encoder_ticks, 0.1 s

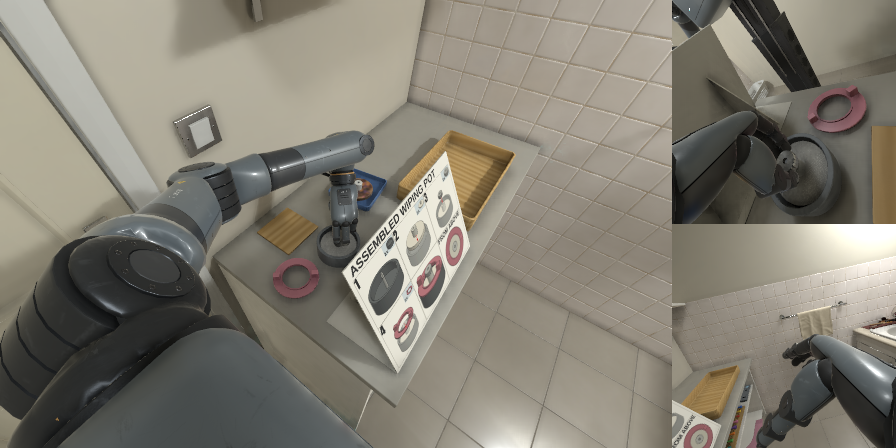R joints -21 49 32 127 -105 49 -136, 485 -294 379, 45 65 -61, 88 -44 18, 96, tips 17 -13 122, 29 106 123, 6 107 125, -18 107 121. L joints 39 53 -42 68 98 -100 -119, 511 348 76, 0 0 -100, 70 71 0, 28, tips 17 -25 124, 26 -69 125, 6 -68 124, -14 -43 56. Torso joints 744. Base. Head 38 49. Camera 112 48 696, 51 40 -76, 61 -79 0
1806,2611,2413,3492,851,2601,506,96,17,-13,122,29,106,123,6,107,125,-18,107,121,2494,2648,1572,2827,3162,915,690,28,17,-25,124,26,-69,125,6,-68,124,-14,-43,56,744,0,0,2048,2478,2610

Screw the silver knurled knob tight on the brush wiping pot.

1805,2611,2415,3495,850,2602,509,96,17,-13,122,29,106,124,6,107,125,-18,107,121,2435,2696,1616,2883,3213,1021,854,34,17,-21,124,26,-72,125,6,-72,124,-13,-43,56,744,0,0,2047,2478,2610
